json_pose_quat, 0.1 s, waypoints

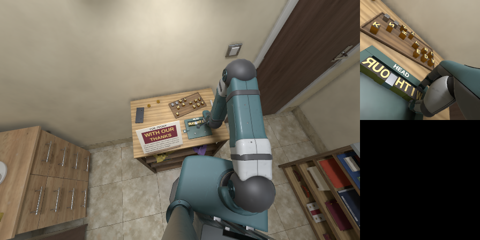R 484 131 31, -1 -3 -100, 95 30 -2, 10, tips 15 28 124, 15 62 126, 7 44 63. Base. Head 14 63. Camera 1 188 950, 44 11 -89, 24 -97 0
{"arm": {"position": [0.484, 0.131, 0.031], "rotation": [0.006, 0.592, 0.806, -0.014], "gripper": 0.010, "thumb": [0.015, 0.028, 0.124], "index": [0.015, 0.062, 0.126], "middle": [0.007, 0.044, 0.063]}, "base": [0.000, 0.000, 0.000], "head": [0.245, 1.104]}

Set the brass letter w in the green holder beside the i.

{"arm": {"position": [0.483, 0.131, 0.033], "rotation": [0.006, 0.592, 0.806, -0.016], "gripper": 0.019, "thumb": [0.015, 0.021, 0.124], "index": [0.015, 0.069, 0.126], "middle": [0.007, 0.045, 0.064]}, "head": [0.243, 1.103]}
